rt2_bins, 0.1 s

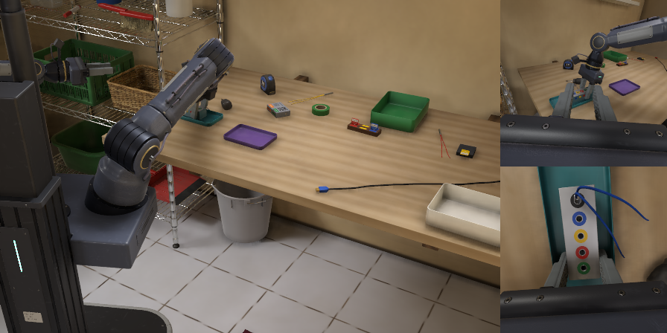R 631 -248 800, 11 23 -97, 90 -44 0, 40. L 499 7 1001, 50 -86 -9, -86 -50 -2, 28. Base. Camera -1265 -681 1706, 86 12 -50, 13 -99 -1

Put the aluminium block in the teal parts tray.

0 128 128 128 128 128 128 135 128 128 128 128 128 128 191 128 128 128
